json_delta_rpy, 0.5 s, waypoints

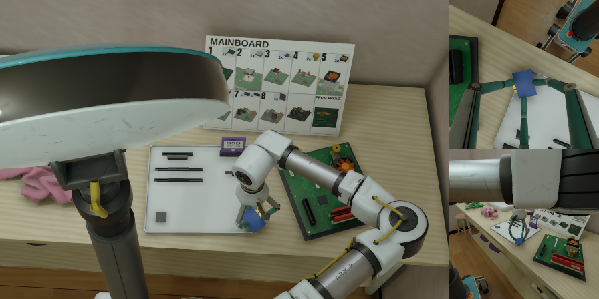R 452 -171 30, -1 -8 -100, -4 100 -8, 44, tips 0 -28 199, 24 14 199, -24 14 199. Base. Camera -144 -150 1472, 48 6 -88, 17 -99 3

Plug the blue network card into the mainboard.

{"arm": {"position": {"x": 7.8, "y": -12.5, "z": 36.5}, "rotation": {"roll": 0.2, "pitch": -4.2, "yaw": 3.6}, "grip": 0.16, "thumb": {"thumb_x": 0.0, "thumb_y": 7.8, "thumb_z": -1.9}, "index": {"index_x": -9.0, "index_y": -6.1, "index_z": -2.0}, "middle": {"middle_x": 8.9, "middle_y": -5.2, "middle_z": -2.2}}, "base": {"forward": 0.0, "left": -0.1, "turn_left": 0.0}}
